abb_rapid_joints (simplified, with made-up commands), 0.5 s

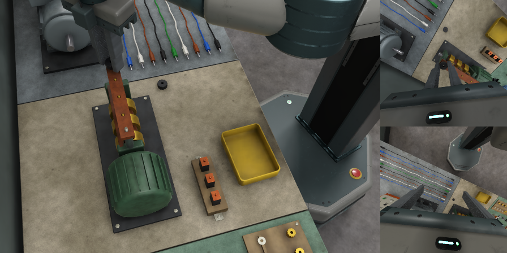R joints 125 64 -80 137 -47 105 -99, 323 -301 398, 0 0 -100, 0 100 0, 128. L joints 97 -7 -97 58 -81 87 -90, 670 -135 194, 0 0 -100, -44 90 0, 25. Torso joints 725. Camera 809 380 763, -29 -45 -85, -85 52 2
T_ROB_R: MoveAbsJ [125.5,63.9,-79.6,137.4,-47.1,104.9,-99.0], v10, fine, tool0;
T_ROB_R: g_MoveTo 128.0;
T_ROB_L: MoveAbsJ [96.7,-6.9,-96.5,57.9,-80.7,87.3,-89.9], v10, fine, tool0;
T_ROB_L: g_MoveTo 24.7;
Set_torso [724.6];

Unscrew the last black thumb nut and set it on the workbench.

T_ROB_R: MoveAbsJ [125.5,64.0,-79.6,137.5,-47.1,104.9,-99.0], v10, fine, tool0;
T_ROB_L: MoveAbsJ [98.2,-7.2,-99.4,57.8,-77.7,85.7,-52.2], v30, fine, tool0;
T_ROB_L: g_MoveTo 0.0;
